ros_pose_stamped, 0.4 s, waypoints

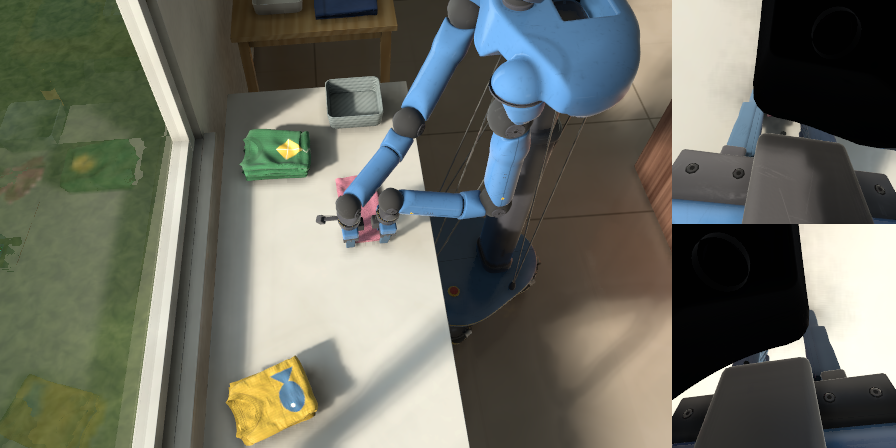R 498 166 20, 0 -14 -99, 0 99 -14, 36. L 387 166 19, 7 -14 -99, 0 -99 14, 36. Base. Camera 602 1234 1676, -3 -56 -83, -99 13 -5
right_pose: {position: {x: 0.4984, y: 0.1659, z: 0.0197}, orientation: {x: 0.001, y: -0.998, z: 0.070, w: 0.002}}
right_gripper: {position: 0.0357}
left_pose: {position: {x: 0.3871, y: 0.1657, z: 0.0194}, orientation: {x: 0.997, y: 0.001, z: 0.034, w: 0.069}}
left_gripper: {position: 0.0365}
base: {forward: 0.0000, left: 0.0000, turn_left: 0.000}

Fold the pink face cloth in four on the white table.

right_pose: {position: {x: 0.4980, y: 0.1653, z: 0.0175}, orientation: {x: -0.001, y: -0.997, z: 0.071, w: 0.002}}
left_pose: {position: {x: 0.3881, y: 0.1652, z: 0.0152}, orientation: {x: 0.997, y: -0.001, z: 0.034, w: 0.070}}
base: {forward: 0.0000, left: -0.0001, turn_left: 0.000}
